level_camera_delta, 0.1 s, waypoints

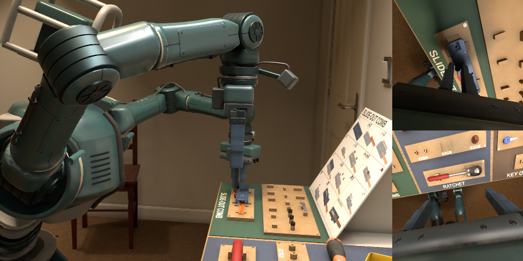R 74 181 802, 0 100 0, -8 0 -100, 110. L 131 390 1306, 0 100 0, 76 0 -65, 15. Base. Camera 432, 0 18 98, 100 -2 0

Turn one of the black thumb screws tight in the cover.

R500500500 L499500500500412500500
